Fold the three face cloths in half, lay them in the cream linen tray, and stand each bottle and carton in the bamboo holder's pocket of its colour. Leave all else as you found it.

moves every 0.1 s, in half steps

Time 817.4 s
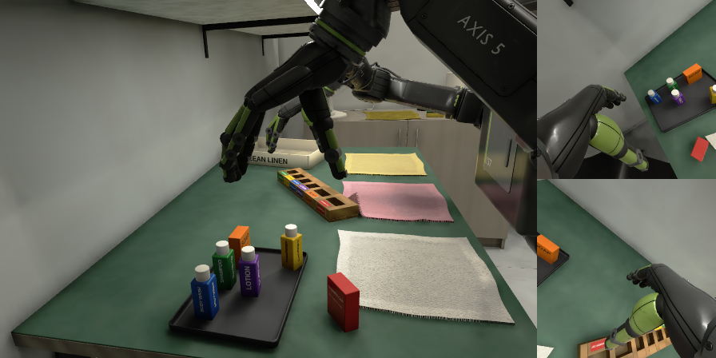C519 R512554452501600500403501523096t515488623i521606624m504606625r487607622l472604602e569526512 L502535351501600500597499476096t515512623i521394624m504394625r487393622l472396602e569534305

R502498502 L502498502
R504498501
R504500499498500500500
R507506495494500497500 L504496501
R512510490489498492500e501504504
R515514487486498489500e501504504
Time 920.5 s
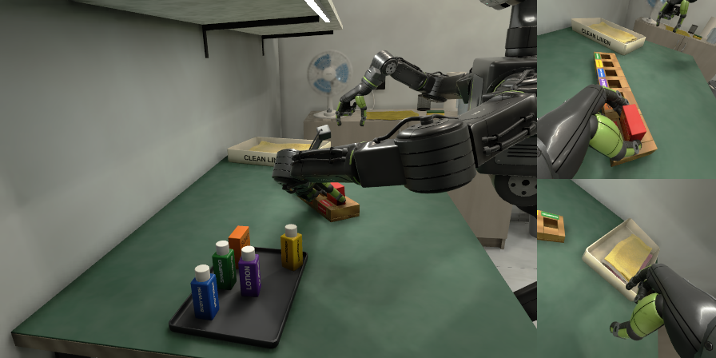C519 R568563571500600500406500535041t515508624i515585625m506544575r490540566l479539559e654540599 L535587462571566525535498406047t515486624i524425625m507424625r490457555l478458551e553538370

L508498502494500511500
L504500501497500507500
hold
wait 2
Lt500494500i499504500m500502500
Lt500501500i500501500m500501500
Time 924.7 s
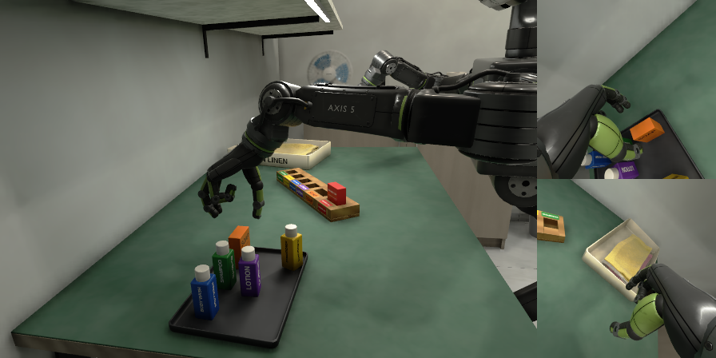C519 R568563571500600500406500535041t515508624i515585625m506544575r490540566l479539559e654540599 L480571407501600500596500472064t515493624i524414626m506414625r490460566l478461560e566525356

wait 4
L504496501
hold
hold
hold
L500518500t500495500i500504499m500505500
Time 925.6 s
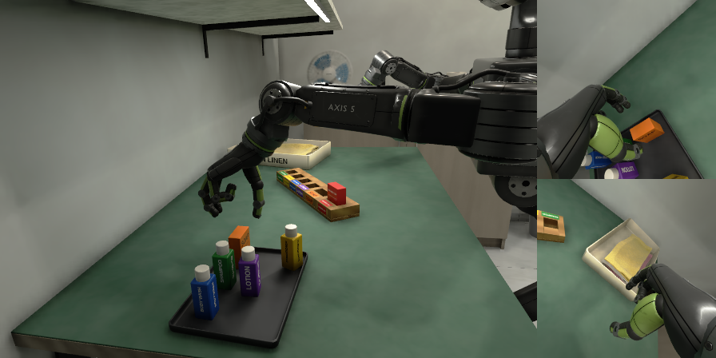C519 R568563571500600500406500535041t515508624i515585625m506544575r490540566l479539559e654540599 L481571407500600500596500472064t515493624i524414626m506414625r490460566l478461560e566525356

L500538498
L500550498t500495500i500504500m500505500
L500552500t500495500i500506500m500505500
L502546500m500505500
L502536500t500496500i500505500m500505500
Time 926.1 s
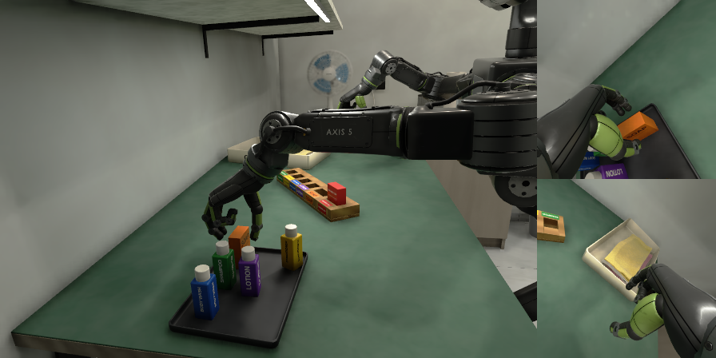C519 R568563571500600500406500535041t515508624i515585625m506544575r490540566l479539559e654540599 L480584407501600500596499472049t515485624i524422625m506422625r490460566l478461560e566528356

L502520500t500496500i500505500m500505500
Lt500496500m500505500
Lt500496500i500504500m500504500
Lt500496500i500504500m500504500
Lt500496500i500504500m500504500
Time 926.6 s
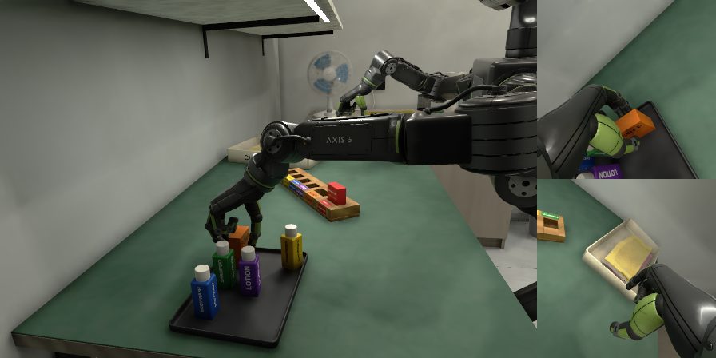C519 R568563571500600500406500535041t515508624i515585625m506544575r490540566l479539559e654540599 L480586407501600500596500472037t515480624i524428625m506429625r490460566l478461560e566528356

Lt500496500i500504500m500504500
Lt500496500i500504500m500504500
Lt500496500i500504500m500504500
Lt500496500i500504500m500504500
Lt500496500i500504500m500504500
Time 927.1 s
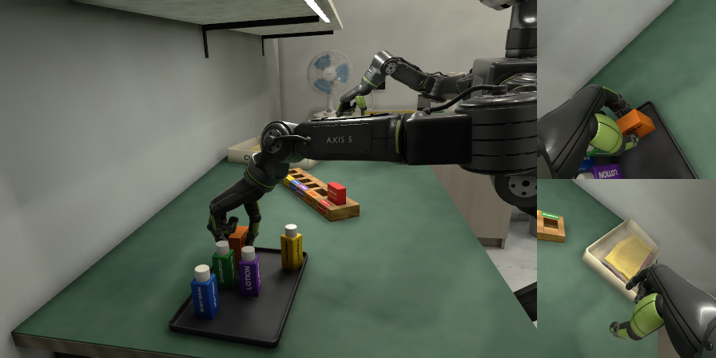C519 R568563571500600500406500535041t515508624i515585625m506544575r490540566l479539559e654540599 L480586407500600500596500472025t515474624i524434625m506435625r490460566l478461560e566528356

Lt500496500i500504500m500504500
Lt499500500i500504500m501500500
Lt500497499i500501499m500501499
Lt500492498i500502499m500503499r500500499l500499499
Lt501487497i499503499m500505498r500500497l501500497
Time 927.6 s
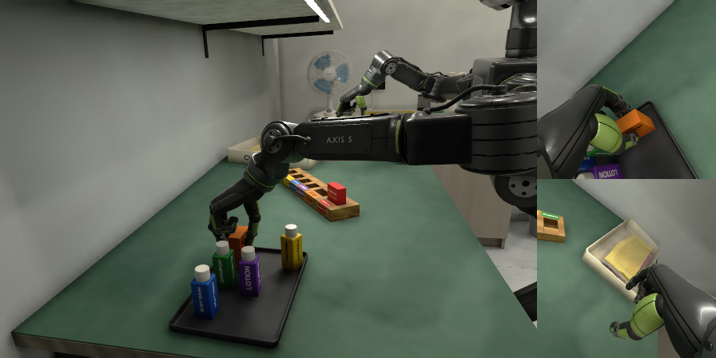C519 R568563571500600500406500535041t515508624i515585625m506544575r490540566l479539559e654540599 L480586407501600500596500472021t515473624i524437625m506437625r490460565l478461559e566528356

Li499505499l501499497
L502494500m500506498r500500497
L502474500i499506498r500500497l501499497
L502448500
L505420505t501489497r500500497l500500498
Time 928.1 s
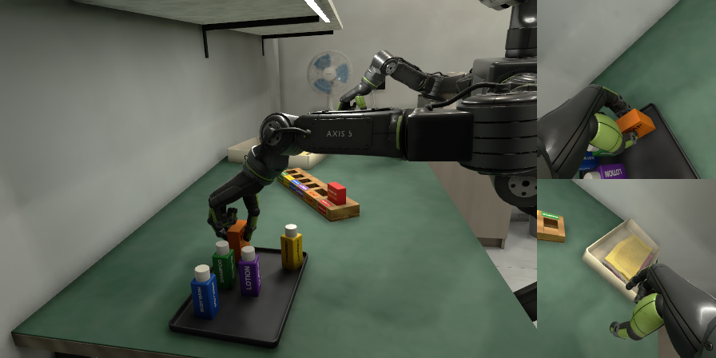C519 R568563571500600500406500535041t515508624i515585625m506544575r490540566l479539559e654540599 L480581407500600500596500472020t515472624i523437625m507437625r490460561l479460555e566528356

L513404515500498500500r500499497l500500498
L533416541500490500500
L552442569500482500500r500499498l500499498e492476509
L563466587500476500500
L565482594500476500500
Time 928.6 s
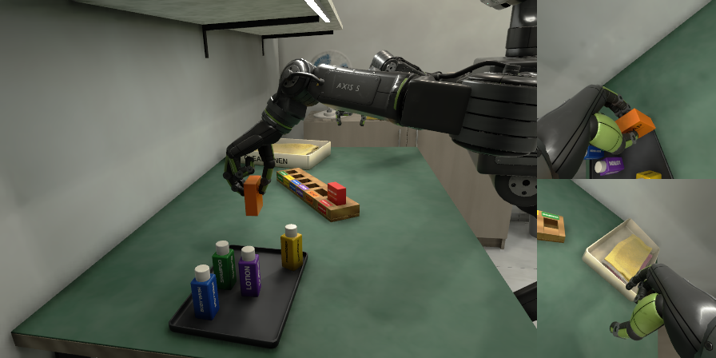C519 R568562571500600500406500535041t515508624i515585625m506544575r490540566l479539559e654540599 L490564420500600500599500483020t515472624i523437625m507437625r490459557l479459552e565522358

L565494594500476498500r499499499l500499499
L565498594502474498500
L568500593502474500500e454472558
L568498593500476500500e449468572
L566496592500476498500e447470585
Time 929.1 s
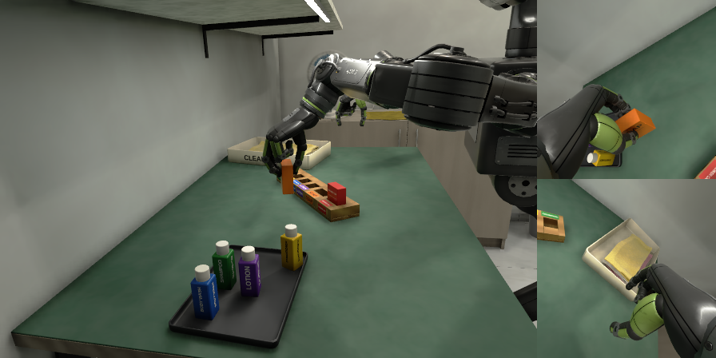C519 R568563571500600500406500535041t515508624i515585625m506544575r490540566l479539559e654540599 L507563445499600500600501506020t515472624i523437625m507437625r490458556l478458551e553516371

L565498594502474498500e449470596
L568498593502474498500e453472605
L568498593500474498500e459474616
L566504590500476498500e471468621
L561512583502478500500e489452618
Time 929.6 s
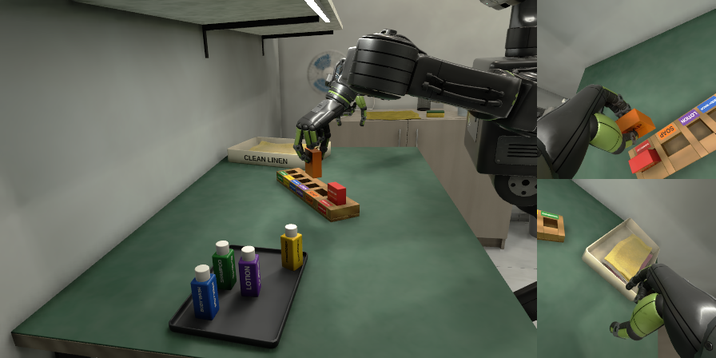C519 R568563571500600500406500535041t515508624i515585625m506544575r490540566l479539559e654540599 L525564470500600500596500529020t515472624i523437625m507437625r490458556l478458551e542509401

L544532559502484500500e497466589
L525554531500490498500e493502556
L509556508e491522527
L500544498
L501524496
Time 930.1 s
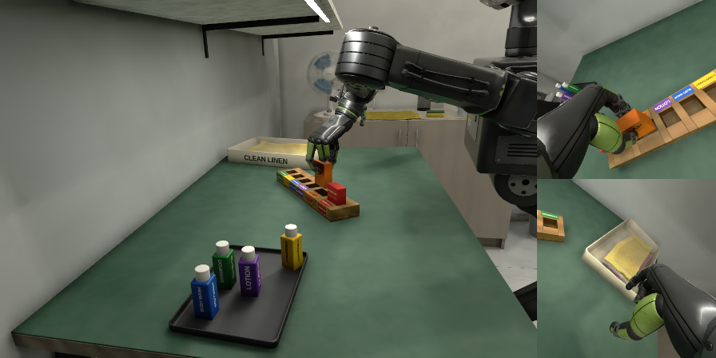C519 R568563571500600500406500535041t515508624i515585625m506544575r490540566l479539559e654540599 L531576478500600500593499537020t515472624i523437625m507437625r490458556l478458551e540508415

L502506498
hold
hold
hold
hold
L499498496
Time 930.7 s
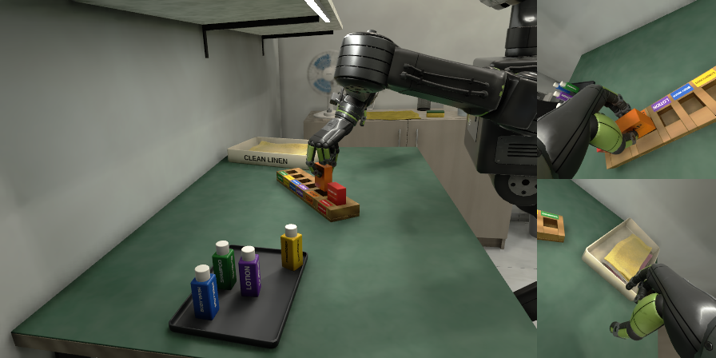C519 R568563571500600500406500535041t515508624i515585625m506544575r490540566l479539559e654540599 L531577478500600501593499537020t515472624i523437625m507437625r490458556l478458551e540508415

L499498494t502489497i500505499r500499499
hold
hold
L500498498
hold
L500498498500502502500
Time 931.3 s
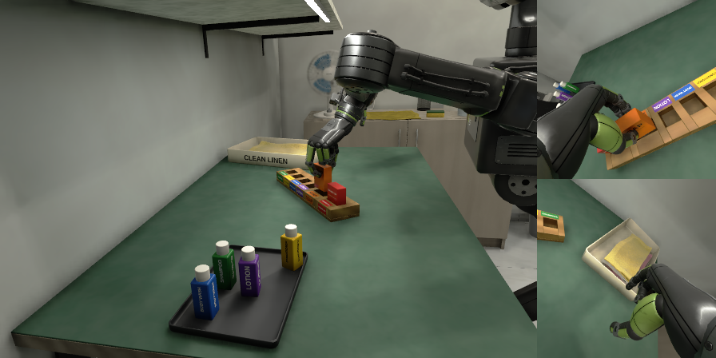C519 R568563571500600500406500535041t515508624i515585625m506544575r490540566l479539559e654540599 L531577478500600501593499537020t516472624i524437625m507437625r490457556l478458551e540508414

L501500496500508502500
L501502494502510502500
L499502494502512502500
L501504496500510502500
L501506496
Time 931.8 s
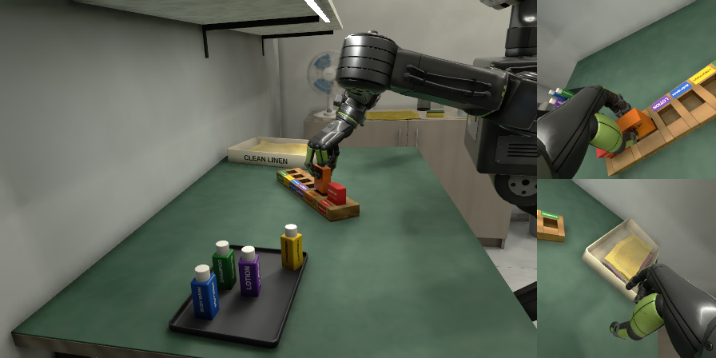C519 R568563571500600500406500535041t515508624i515585625m506544575r490540566l479539559e654540599 L530578477499600501596501529020t516472624i524437625m507437625r490457556l478458551e540509412

L500508498
L500510498
L500514498
L503518496
L500520498
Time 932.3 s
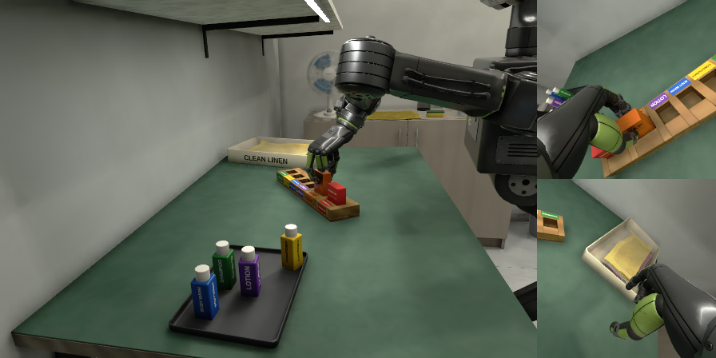C519 R568563572500600500406500535041t515508624i515585625m506544575r490540566l479539559e654540599 L530582477498600500596501529020t516472624i524437625m507437625r490457556l478458551e539511413

L500516498
L500512498
L500510498
hold
hold
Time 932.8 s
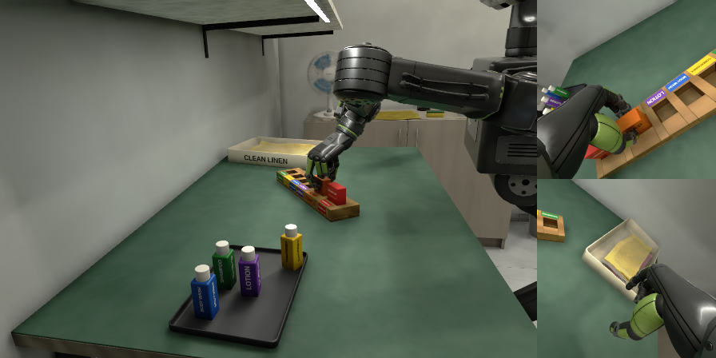C519 R568563571500600500406500535041t515508624i515585625m506544575r490540566l479539559e654540599 L530585477498600501596501529020t517472624i524437625m507437625r490457556l478458551e539513413

hold
Lt500494499i500502499m499503499
Lt500499500i500501500m500501500
Lt500502500i500498500m500498500
Lt500504500i500496500m500496500
Lt500510500i500488500m500487500r500501502l500501501
Lt499522500i500478500m500477500r500503503l500500503
Lt499517500r500502506l500501503
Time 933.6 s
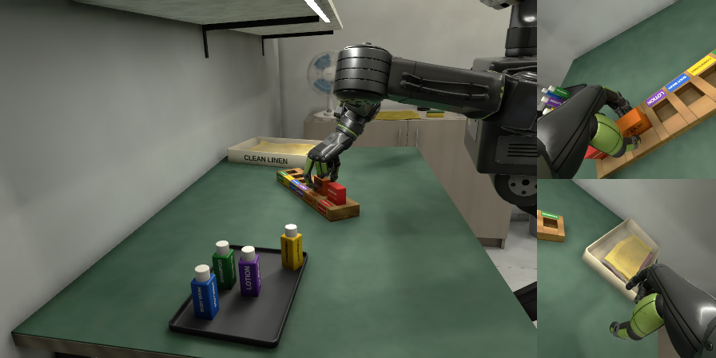C519 R568563571500600500406500535041t515508624i515585625m506544575r490540566l479539559e654540599 L530585477498600501596501529045t516483625i524424626m507424626r490459558l478459552e539513413

Lr500501504l501502506
hold
Lr500500502l500500503
Lr500500502l500500502
Lr500500502
Lr500500502
L502496498i499500500r500500502
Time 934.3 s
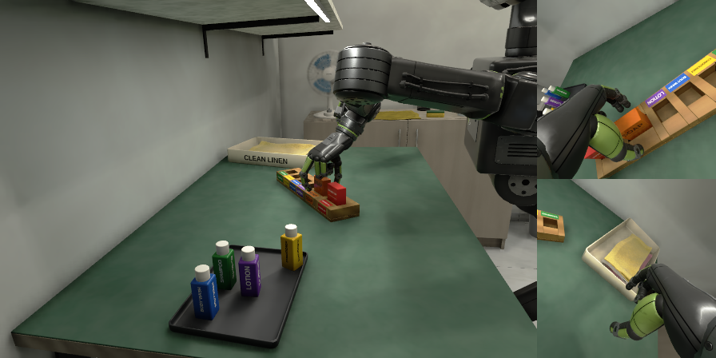C519 R568563571500600500406500535041t515508624i515585625m506544575r490540566l479539559e654540599 L530585477498600501596501529066t515494624i524413625m507412625r490460564l478461559e539513413

L502484498r500500502
L502468498e505478495
L496450487500496500500e509468483
L490438469500490500500e513466466
L478444445500484500500e514474448
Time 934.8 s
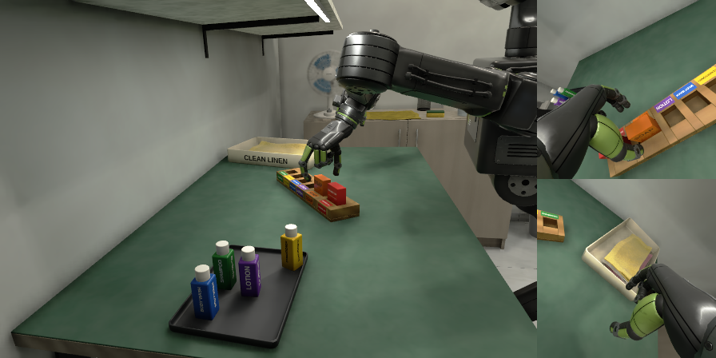C519 R568563572500600500406500535041t515508624i515585625m506544575r490540566l479539559e654540599 L529576475498600500595501532066t515494624i523413625m507412625r490460566l478461559e541507410

L465464418500474500500e514492429
L456484402500468498500e517500424
L454496399500466498500
L456496400500466500500
L458498400500466500500
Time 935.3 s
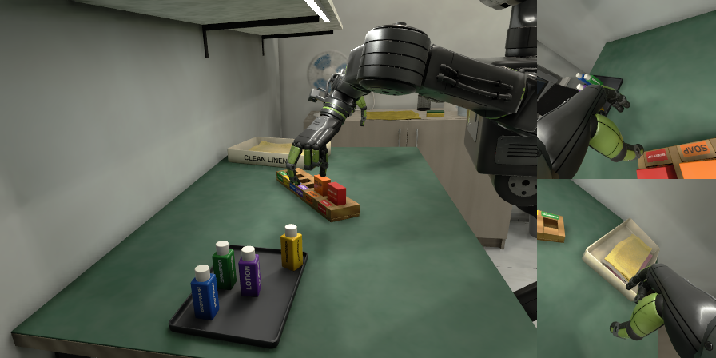C519 R568563571500600500406500535041t515508624i515585625m506544575r490540566l479539559e654540599 L518571451499600501582500557066t515494624i523413625m507412625r490460566l478461559e545508390

L456498400500466500500
L456498400500468500500e525514446
L456498400498468500500e526508450
L456498400498466502500e525510456
L456498400500466502500e524514458
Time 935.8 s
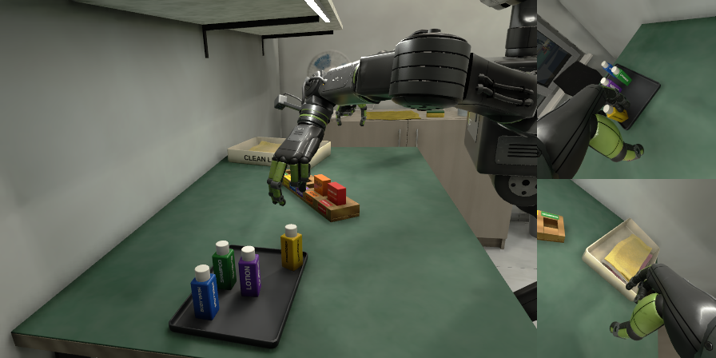C519 R568563571500600500406500535041t515508624i515585625m506544575r490540566l479539559e654540599 L506571424499600500561500579066t515494624i523413625m507412625r490460566l478461559e552512375

L458498400500466500500e521514465
L458498400500466500500e517512473
L456498400500466500500e512510482
L456498402500468500500
L458498402500468500500
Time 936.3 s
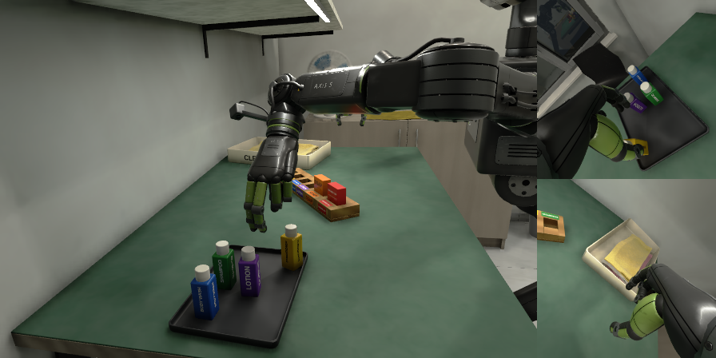C519 R568563571500600500406500535041t515508624i515585625m506544575r490540566l479539559e654540599 L494571397500600500533499594066t515494624i523413625m507412625r490460566l478461559e557515368

L464498414500470502500
L473498432500476502500
L484498458498486502500
L495496483498494500500
L500496498
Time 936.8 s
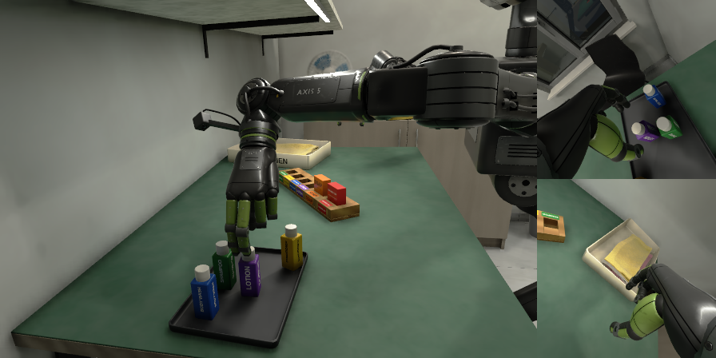C519 R568563571500600500406500535041t515508624i515585625m506544575r490540566l479539559e654540599 L487571382500600500516500599066t515494624i523413625m507412625r490460566l478461559e557517367

hold
hold
hold
hold
L504496503
hold
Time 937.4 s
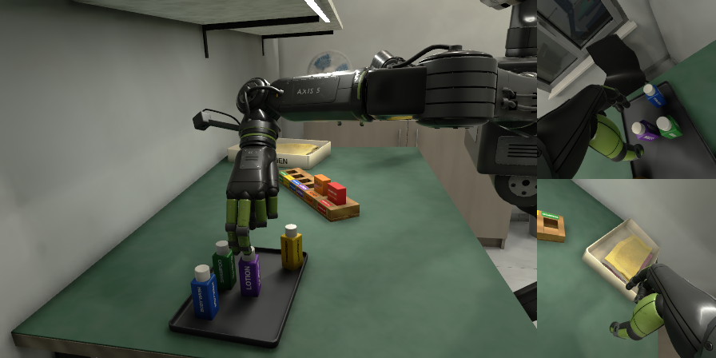C519 R568563571500600500406500535041t515508624i515585625m506544575r490540566l479539559e654540599 L487571382500600500515500599066t515494624i523413625m507412625r490460566l478461559e556517367

hold
hold
L502518498t500495500i500505500m500505500
L505538497e500506498
L505550497t500495500i500505500m500505500
L502550498t500496500i500505500m500505500
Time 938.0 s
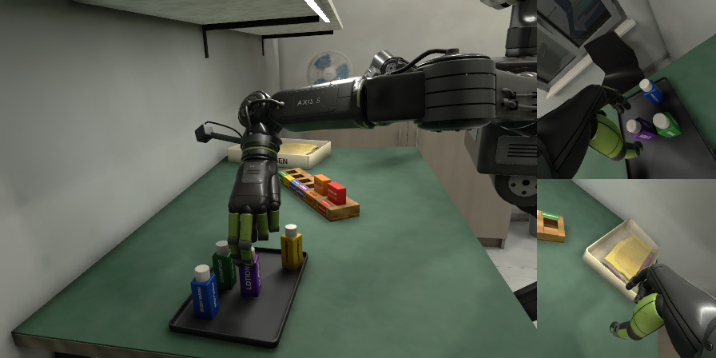C519 R568563571500600500406500535041t515508624i515585625m506544575r490540566l479539559e654540599 L487578382500600500515500599057t515489624i523418625m506417625r490460566l478461559e556518367

L502546500t500496500i500505500m500505500
L502536500t500496500i500505500m500505500
L502520500t500496500i500505500m500505500
Lt499496500i500505500m500505500
Lt499496500i500505500m500505500
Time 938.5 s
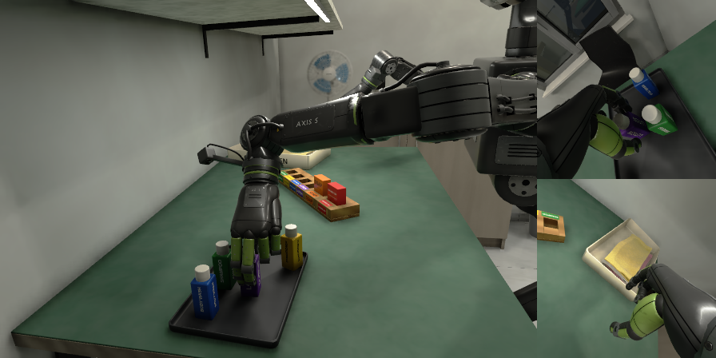C519 R568563571500600500406500535041t515508624i515585625m506544575r490540566l479539559e654540599 L487586382500600500515500599043t515484624i523426625m506425625r490460566l478461559e555521368

Lt500496500i500505500m500505500
Lt500496500i500505500m500505500
Lt500496500i500505500m500505500
Lt500495500i500505500m500505500
Lt500495500i500505500m500505500
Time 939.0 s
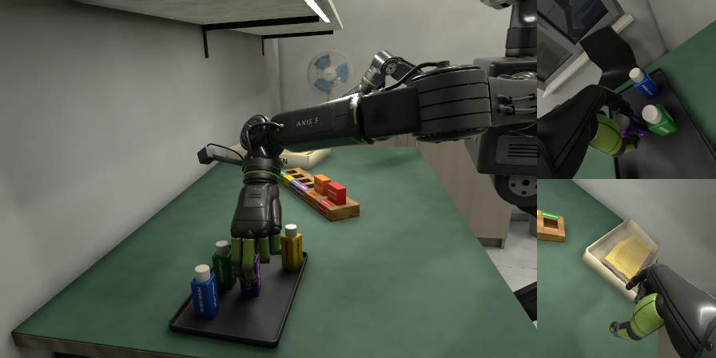C519 R568563571500600500406500535041t515508624i515585625m506544575r490540566l479539559e654540599 L487586382500600500515500599030t515478624i523433625m506433625r490460566l478461559e555521368

Lt500495500i500505500m500505500
Lt500498499i500501499m500501499
Lt500493499i500503499m500502499r500500499l501500499
Lt501488497i500504498m500504498r500500497l501500497
Lt501487497i499505499m500505498
Li499507499m499507498r500500497
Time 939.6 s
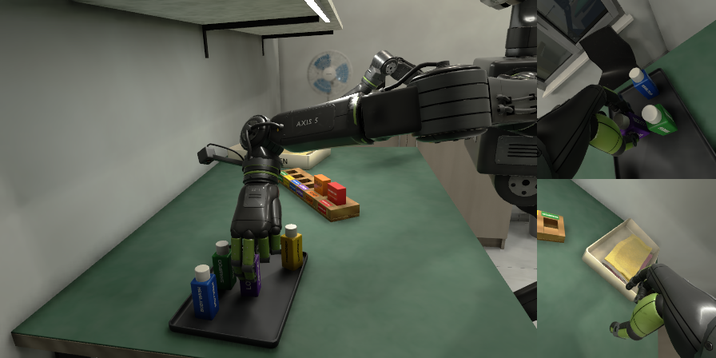C519 R568563571500600500406500535041t515508624i515585625m506544575r490540566l479539559e654540599 L487586382500600500515500599026t515475624i524435625m507434625r490460563l479461557e555521368

L502494500r500500497l501500498
L502476500i499507498l501499498
L502452500r500500497l500500498
L504424503500502502500m500506498l500500498
L508410512500504500500r500499497l500500498e509470498
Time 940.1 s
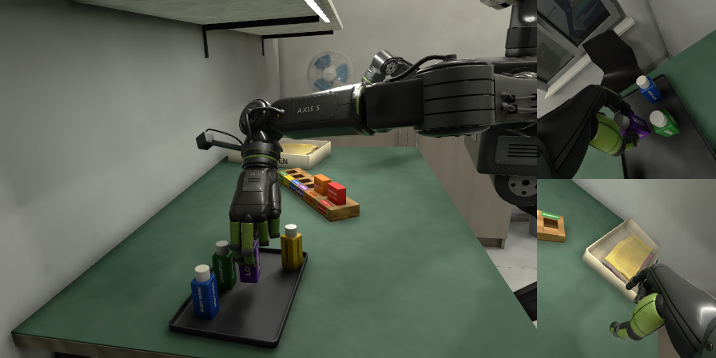C519 R568563571500600500406500535041t515508624i515585625m506544575r490540566l479539559e654540599 L487577382500600500516500599026t515476624i523435625m506435625r490460560l479460554e556519367

L517418540500510500500e506468503
L527438572500520500500e500472508
L533462594500526500500r500499498l500499499e493480515
L534480600500526500500e488484520
L537494603500528500500e485484526
